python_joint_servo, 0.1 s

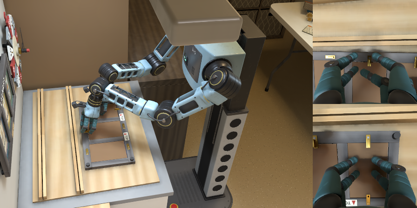R joints 22 9 -29 96 11 -99 122, 505 -115 44, 25 -1 -97, -2 -100 0, 29, tips 19 -23 131, 19 23 131, -19 23 131, -19 -21 131. L joints 39 -12 -31 65 -3 -92 120, 571 15 63, 30 7 -95, -2 -100 -8, 30, tips 19 23 131, 19 -23 131, -19 -23 131, -19 -3 121. Torso joints 708. Base. Camera 630 1213 1233, -23 -72 -65, -97 24 6
right.servo_j([0.392, 0.150, -0.513, 1.673, 0.196, -1.720, 2.121])
right.gripper.move(0.029)
right.move_thumb(0.019, -0.023, 0.131)
right.move_index(0.019, 0.023, 0.131)
right.move_middle(-0.019, 0.023, 0.131)
right.move_ring(-0.019, -0.021, 0.131)
left.servo_j([0.673, -0.218, -0.537, 1.140, -0.050, -1.605, 2.100])
left.gripper.move(0.030)
left.move_thumb(0.019, 0.023, 0.131)
left.move_index(0.019, -0.023, 0.131)
left.move_middle(-0.019, -0.023, 0.131)
left.move_ring(-0.019, -0.003, 0.121)
torso.move(0.708)
base.move(0.000, 0.000, 0.000)

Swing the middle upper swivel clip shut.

right.servo_j([0.374, 0.157, -0.520, 1.653, 0.185, -1.675, 2.122])
right.gripper.move(0.030)
right.move_thumb(0.019, -0.024, 0.131)
right.move_middle(-0.019, 0.032, 0.133)
right.move_ring(-0.019, -0.026, 0.133)
left.servo_j([0.526, -0.184, -0.590, 1.382, -0.091, -1.706, 2.123])
left.move_ring(-0.019, 0.020, 0.131)
torso.move(0.707)
